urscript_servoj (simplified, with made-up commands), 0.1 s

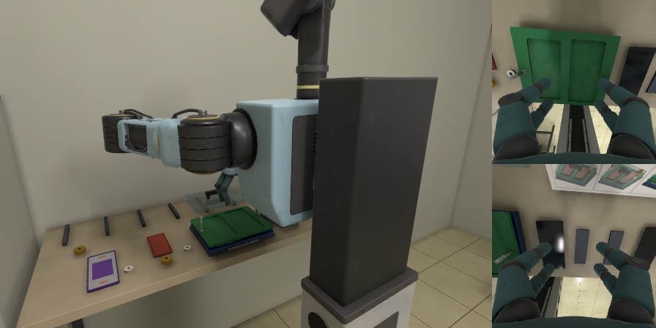R joints 81 61 -86 130 -96 90 -23, 364 -186 922, 1 -1 -100, 4 -100 1, 63, tips 19 -40 131, 19 39 131, -19 39 131, -19 -39 131. L joints 90 29 -94 123 -92 87 6, 333 44 928, 0 0 -100, 4 -100 0, 66, tips 18 42 131, 19 -41 131, -19 -41 131, -19 41 131. Torso joints 681. Base. Camera -391 418 1267, 84 -48 -27, -50 -87 -1
right: servoj([1.4150, 1.0667, -1.5041, 2.2746, -1.6818, 1.5664, -0.4058])
right: rq_move(111)
right: set_thumb([0.019, -0.040, 0.131])
right: set_index([0.019, 0.039, 0.131])
right: set_middle([-0.019, 0.039, 0.131])
right: set_ring([-0.019, -0.039, 0.131])
left: servoj([1.5673, 0.5097, -1.6339, 2.1471, -1.6093, 1.5183, 0.1103])
left: rq_move(103)
left: set_thumb([0.018, 0.042, 0.131])
left: set_index([0.019, -0.041, 0.131])
left: set_middle([-0.019, -0.041, 0.131])
left: set_ring([-0.019, 0.041, 0.131])
set_torso([0.681])
set_base([0.000, 0.000, 0.0000])

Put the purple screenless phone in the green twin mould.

right: servoj([1.4166, 1.0561, -1.5041, 2.2727, -1.6813, 1.5705, -0.3972])
right: rq_move(110)
right: set_index([0.019, 0.040, 0.131])
right: set_middle([-0.019, 0.040, 0.131])
left: servoj([1.5669, 0.5206, -1.6342, 2.1543, -1.6105, 1.5162, 0.1062])
left: set_thumb([0.019, 0.041, 0.131])
set_base([0.004, -0.043, 0.0588])
